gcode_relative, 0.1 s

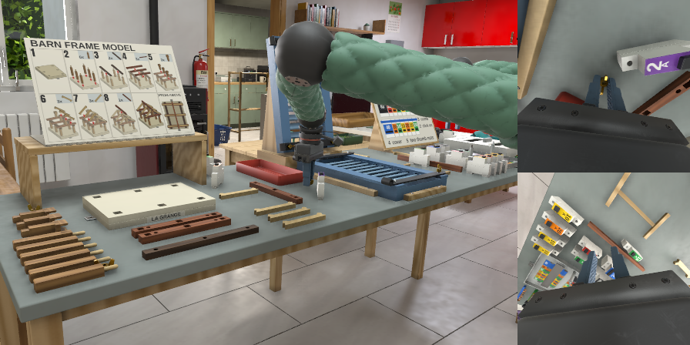R 722 -390 171, 0 0 -100, 56 83 0, 27. L 794 269 26, 0 0 -100, -40 92 0, 14. Base. Camera -177 1186 364, 78 -58 -23, -59 -80 3

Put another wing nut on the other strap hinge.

T2 G91 G1 X0.7 Y-1.8 Z21.7 A0.0 B0.0 C-0.3 S0.0
